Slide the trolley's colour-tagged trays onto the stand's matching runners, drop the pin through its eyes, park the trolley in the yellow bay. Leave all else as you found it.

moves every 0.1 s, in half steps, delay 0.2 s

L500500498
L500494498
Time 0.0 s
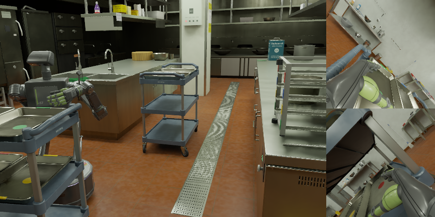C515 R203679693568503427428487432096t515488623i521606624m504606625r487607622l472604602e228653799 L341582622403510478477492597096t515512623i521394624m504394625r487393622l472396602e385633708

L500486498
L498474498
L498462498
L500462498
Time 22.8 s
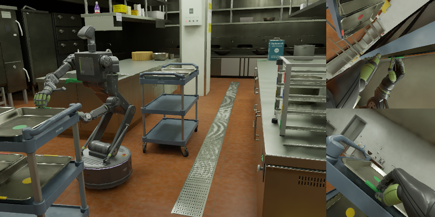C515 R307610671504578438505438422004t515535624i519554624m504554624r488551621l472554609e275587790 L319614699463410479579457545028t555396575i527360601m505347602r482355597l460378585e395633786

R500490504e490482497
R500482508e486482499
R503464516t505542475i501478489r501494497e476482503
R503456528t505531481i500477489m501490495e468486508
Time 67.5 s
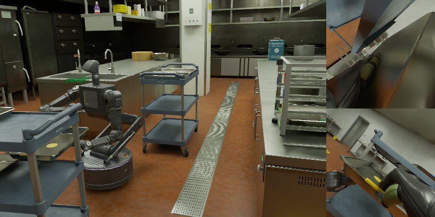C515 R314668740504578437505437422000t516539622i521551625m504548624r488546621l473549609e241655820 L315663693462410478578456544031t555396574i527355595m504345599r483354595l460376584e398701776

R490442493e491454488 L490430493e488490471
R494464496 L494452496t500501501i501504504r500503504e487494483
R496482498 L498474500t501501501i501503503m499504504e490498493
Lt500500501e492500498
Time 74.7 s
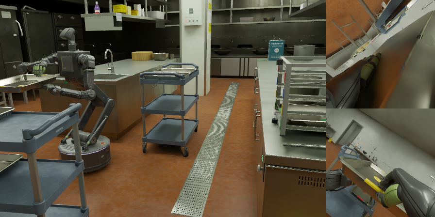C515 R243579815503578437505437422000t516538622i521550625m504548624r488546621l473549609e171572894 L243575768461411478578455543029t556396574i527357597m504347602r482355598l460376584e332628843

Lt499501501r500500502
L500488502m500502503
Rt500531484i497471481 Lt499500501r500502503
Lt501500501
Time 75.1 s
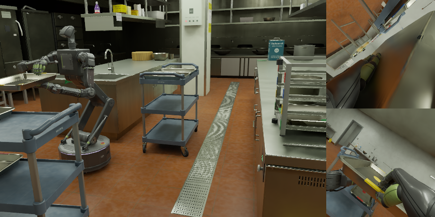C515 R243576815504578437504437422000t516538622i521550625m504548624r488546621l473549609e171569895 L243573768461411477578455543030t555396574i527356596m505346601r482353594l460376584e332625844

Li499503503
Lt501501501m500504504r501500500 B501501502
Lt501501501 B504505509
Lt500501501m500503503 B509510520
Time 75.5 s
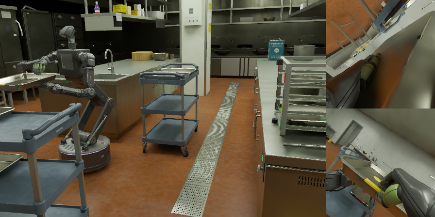C515 R243576815504578437504437422000t516538622i521550625m504548624r488546621l473549609e171569894 L243573768461411478578455543030t556396574i527356596m504346601r482354597l460376584e332625844

Li500503504m500503503r500501501 B514516531
Li500504504 B519521540
B523526549
Lt499500501m500504504 B525530556
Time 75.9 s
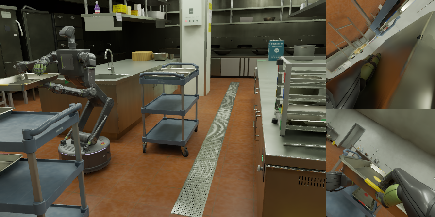C515 R249576808507578437509437423000t516538622i521550625m504548623r488546621l473549609e173569883 L252572761462411476576455548030t555396574i527356596m504346601r483354596l460376584e337625841

Lt501501501i499504505 B528534563
Lt499500501r499501501 B530537569
Lm500504504 B532540574
Lm500504505 B533541576
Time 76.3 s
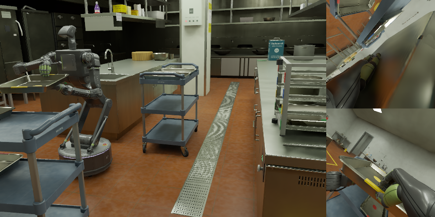C515 R273576786518578440522437425000t516538622i521550625m504548623r488546621l473549609e185569848 L284573740467411469566455560029t555396574i527357596m504346601r483354597l460376584e353625834

Lt501501501m500504505r500501501 B534542578
Li500503504 B534542578
Lm500503504 B533541577
R500498506 Li500503503 B532541575
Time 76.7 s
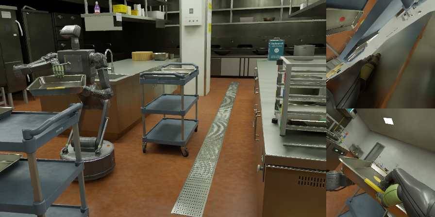C515 R306576766529578444536437431000t516538622i521550625m504548623r488546621l473549609e211569804 L326573724474411463553455572029t554396575i526357597m504347602r482355597l460376584e378625830

Li500505505 B530538570
Lm500504504r501500500 B529535566
Li500503503 B526531559
Lt501500500 B523528552
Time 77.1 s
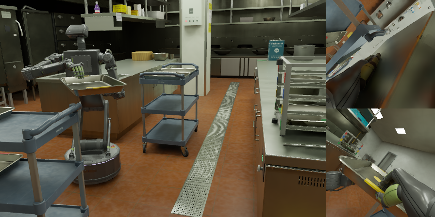C515 R348576753541578453552437442000t516538622i521550625m504548623r488546621l473549609e246569767 L377573716483411458535455582029t555396575i527357597m504347603r482355598l460376584e403625831

Li500502502m500502502 B520523544
Rt500532484i497471482r500497498 B516518535
B511513525
Lt501501500r499500500 B506507514
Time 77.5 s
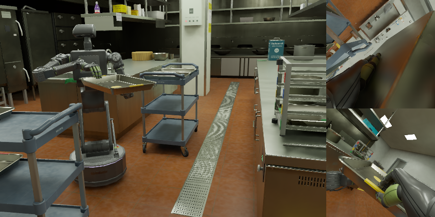C515 R383576749550578462562437453000t516538622i521550625m504548623r488546621l473549609e275569747 L419573719491411456518455587029t556396574i527357597m505347603r483355598l460376584e420625836

B503502505
Lt500501501 B504500502
Lt499500501i499503503m499503503 B509501503
B515502507
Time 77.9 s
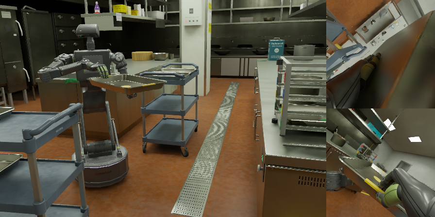C515 R393576750552578464564437456000t516538622i521550625m504548624r487546620l473549609e285569742 L430573721493411455514455588029t556396574i527357597m505347602r482355597l460376584e425625838

B521502510
Lt500501501 B526503513
B531504515
Lt501501501 B535504517
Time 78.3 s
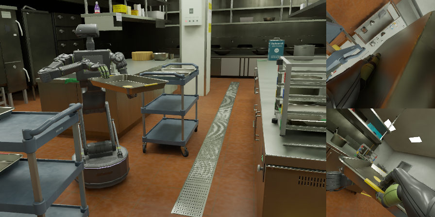C515 R397576745552578465565437457000t516538622i521550625m504548624r487546620l473549609e289569735 L434573718495411455512455588029t555396574i526357596m504347602r482355597l460376584e427625833

Lt499500501r501501501 B539504519
Li500503504 B544505521
Lt499500501 B548506523
Lt500501501i500503504 B551507525
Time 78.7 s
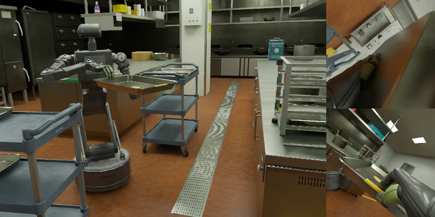C515 R407576736554578468567437460000t516538622i521550625m504548624r487546620l473549609e302569719 L446573710496411455508455589029t555396574i527357596m504347602r482355597l460376584e434625824

Lt501501500 B554507526
Li500503503 B556507527
Li500502503 B559508528
Lt503501501 B561508530
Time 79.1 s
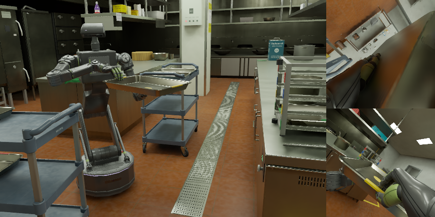C515 R424576721556578472569437465000t516538622i521550625m504548624r487546620l473549609e321569696 L465573698500411455502455589029t554396574i527356597m504347602r482355597l460376584e446625811

B562508530
Lt501501501i500503503 B563508530
Lt498500501i500503503 B563509530
Li500503502 B562509531
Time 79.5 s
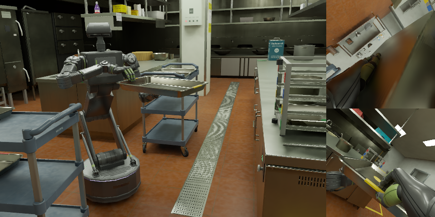C515 R450576703559578477573437472000t516538622i521550625m504548624r487546620l473549609e347569670 L493573684504411455493455589030t556396574i527356597m504347602r483355597l460376584e460625796

Lt498500501r500501501 B561508530
Li500503503m500503504 B560508529
Lt498500501i500504504r500501502 B558507528
Lt497500501 B556507527
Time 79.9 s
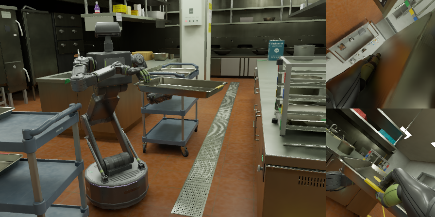C515 R472576690560578482575437478000t516538622i521550625m504548624r487546620l473549609e376569647 L516573675508411456486455588029t555396574i527356596m504347602r483355597l460376584e477625782

B553507526
Lt496499501i499504505m500502503r499500500 B550507524
Lm500502502 B547506522
Lm500503503 B543505521
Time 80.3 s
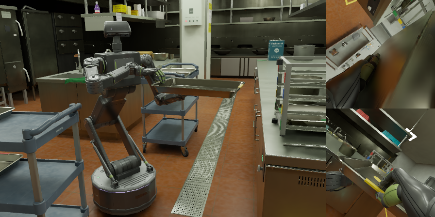C515 R499576678562578488576437485000t516538622i521550625m504548624r487546620l473549609e404569628 L545573667512411457477455586028t552395575i527357597m504347602r483355598l460376584e493625772

Lt499500500i500503503m500505505r500501501 B538504519
Lt501501500m501502502r501500500 B534504516
Li501503503m501502502 B529503513
Lt500499500r500499499 B524503512
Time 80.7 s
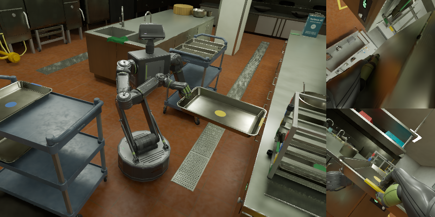C534 R557686570560578480574437476000t516538622i521550625m504548624r487546620l473549609e456679532 L601683553506411455489455589028t550395575i526357597m504347602r482355598l460376584e563735664

Lr500501500 B519502509
Lt499499500m500503503r500501500 B513502506
Lt501501500 B507501504
Lt499501500r500500501
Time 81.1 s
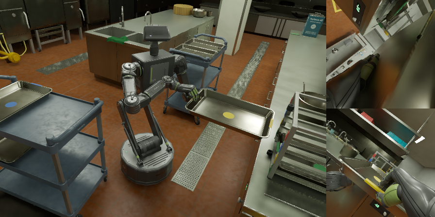C534 R567686565560578482575437478000t516538622i521550625m504548624r487546620l473549609e468679523 L611683549508411456486455588028t551395574i527357596m505346601r482354597l460376584e570735658

Lt501501500i500504504r500500501
Lt501501501
Lt501500501i499504505m499503504r500499499
Lt499500501i499504505
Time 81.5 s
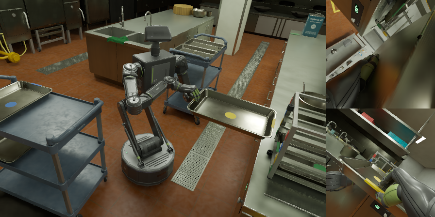C534 R569686564560578483575437479000t516538622i521550625m504548624r487546620l473549609e470679522 L613683549508411456485455588028t549394574i527357596m505346601r483354597l460376584e571735658

Lr500501500
Lt501501500i500504505
Lt501500500r500501501
Lt501500500
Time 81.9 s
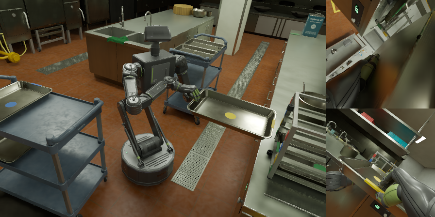C534 R569686564560578483575437479000t516538622i521550625m504548624r487546620l473549609e470679522 L614683549508411456485455588028t550394574i526357597m504346602r482354597l460376584e571735657

Lt500500501i500503503
R498500500500500500500 L498500500500500500500t501501500m500503503
R498508499 L498508499t502501500
R498522499 L498516499498500499500
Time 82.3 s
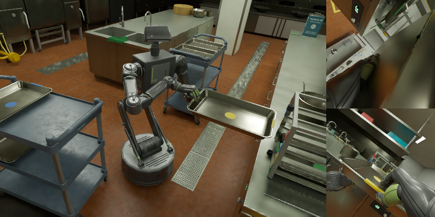C534 R569686564560578483575437479000t516538622i521550625m504548624r487546620l473549609e470679522 L613683549508411456485455588028t551394574i526356597m504346602r483355597l460376584e571735657

R499536496500500500500 L501524496495500497500t501500501i500504504
R500546494 L502534493t500500501
R502546491500500498500 L502536491497500497500
R506540492e489522505 L506530490t501501500
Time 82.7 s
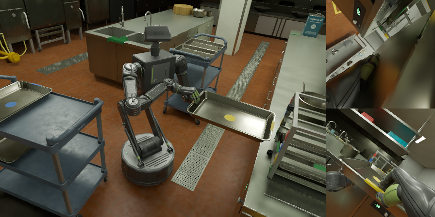C534 R569691563561577483574437479000t516538622i521550625m504548624r487546620l473549609e468683522 L614688548508411455485455588028t551395574i527357597m505347602r483355597l460376584e567736656

R517526487 L517514485495500497500
R525512485 L525502483t503502500
R524502488m501484489r501497499 L523494486t501501501
R515498492 L516492492
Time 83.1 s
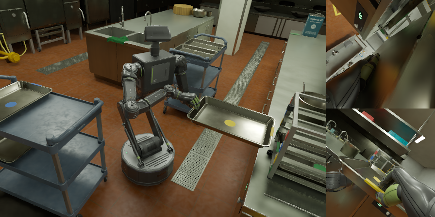C534 R571700561562577483574436479000t516538622i521550625m504548624r487546620l473549609e466689524 L615696546508411455485455588028t551395574i527357597m504347602r482355597l460376584e564737651

R505496497
Lt499500501
R497498503 Lt498500500
Lt498499500
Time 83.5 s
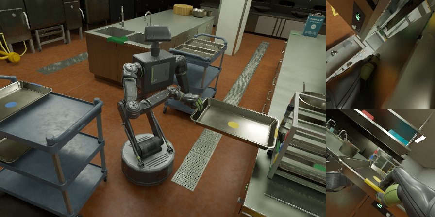C534 R576701558562577483574436479000t516538622i521550625m505548624r488546621l473549609e468689524 L620697543508410456484456588028t552395575i527357597m504347602r483355597l460376584e566736648

R498500500 L500492498
R501498498 L503490495t498499500i500503504
R505498497 L505490495t499500500i500503504
R505496497 L505490495t500501500
